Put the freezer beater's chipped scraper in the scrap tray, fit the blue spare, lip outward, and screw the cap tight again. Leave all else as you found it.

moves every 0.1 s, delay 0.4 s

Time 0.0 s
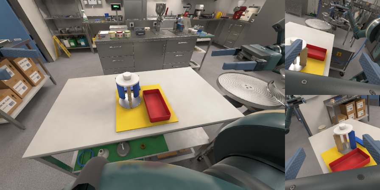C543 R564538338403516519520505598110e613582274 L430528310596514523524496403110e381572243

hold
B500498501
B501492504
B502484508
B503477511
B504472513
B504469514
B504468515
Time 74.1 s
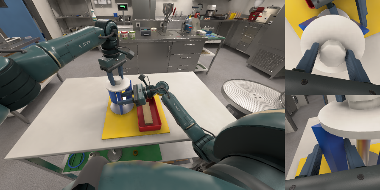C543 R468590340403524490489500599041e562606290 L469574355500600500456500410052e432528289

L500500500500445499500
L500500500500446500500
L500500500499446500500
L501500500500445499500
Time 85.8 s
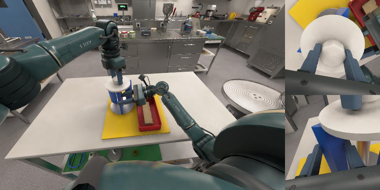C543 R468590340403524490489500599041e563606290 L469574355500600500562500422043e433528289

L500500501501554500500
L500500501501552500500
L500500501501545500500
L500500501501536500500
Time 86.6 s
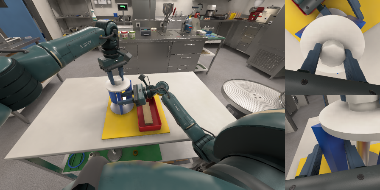C543 R468590340403524490489500599041e562606290 L469574355500600499423499436043e433528289

hold
L499500501501504500500
hold
hold
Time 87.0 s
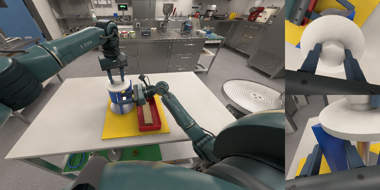C543 R468590340403524490489500599041e562606290 L469574355500600499407500463043e434528289

R500500500500500500500 L500500500500500500500
hold
hold
hold
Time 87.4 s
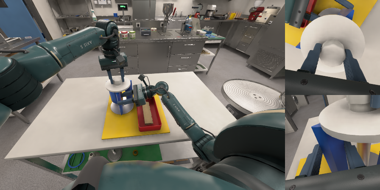C543 R468590340403524490490500599041e562606290 L469574355500600499406500467042e433528289

R500500500500500500513 L500500500500500500520
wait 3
R501500500 L500499500
R507499501 L500493500500502500500
R514498502500500499500 L500484500501502500500
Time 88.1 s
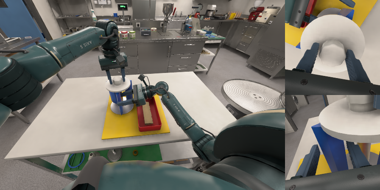C543 R468590340403524490490500599054e562606290 L469574355500600499406500467056e433528289

R523495502 L499473496502501499500
R530491502 L498466491503500499500
R531486500 L497473483506500499500
R530483498 L497485477510500499500
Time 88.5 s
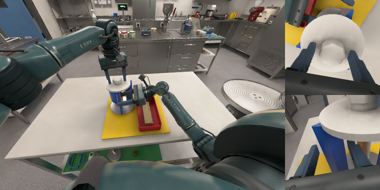C543 R469590340403524490490500599054e563606290 L469573355500600499405500468062e434527289

R530481497 L495491473512500498500
R531478496e517494498 L494491469513500497500
R531477496 L494491467514500497500
R526480496 L495492469512500498500
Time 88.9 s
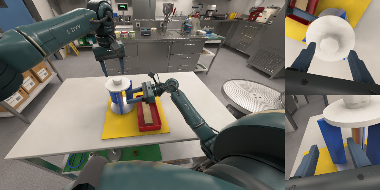C543 R481586341404525490490500599054e571605289 L468561351501600505405503469062e426521287

R519485497 L496494475507500498500
R512491499 L498496484503500499500
R506496500 L499498491
R502499500
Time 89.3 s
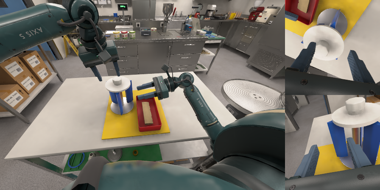C543 R494577339404525490490500599054e579602288 L466557338504597525405512470062e406520278

hold
R500500500
hold
hold
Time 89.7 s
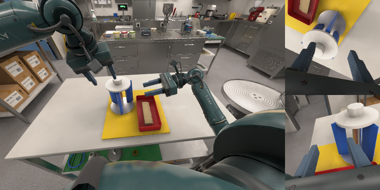C543 R500573338404525490490500599054e583600289 L465555331506595532406516471062e399520274

hold
hold
hold
hold
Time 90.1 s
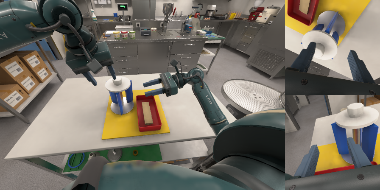C543 R500573338404525490490500599054e583600288 L465555330506595532406516471062e399520274

hold
hold
hold
hold
